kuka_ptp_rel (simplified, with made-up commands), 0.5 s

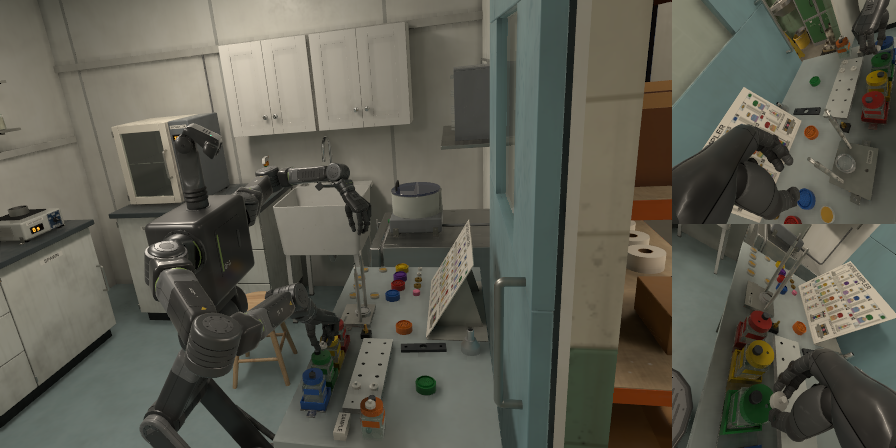R joints 75 47 -100 128 52 -46 29, 325 -52 134, 0 0 -100, 45 89 0, 19, tips 15 29 125, 24 63 126, 7 62 126, -10 41 60, -21 40 54. L joints 69 99 -63 112 113 -62 -29, 351 415 303, 0 0 -100, -77 64 0, 27, tips 15 -26 125, 24 -67 125, 6 -68 125, -10 -40 66, -21 -39 60. Torso joints 369. Base. Camera 704 -1139 867, -25 91 -32, 97 23 -10

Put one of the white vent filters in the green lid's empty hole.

R: PTP_REL {A1 -0.96, A2 -0.89, A3 -1.86, A4 -1.74, A5 -1.89, A6 1.61, A7 0.56}
R: GRIP(4.1)
L: GRIP(27.0)
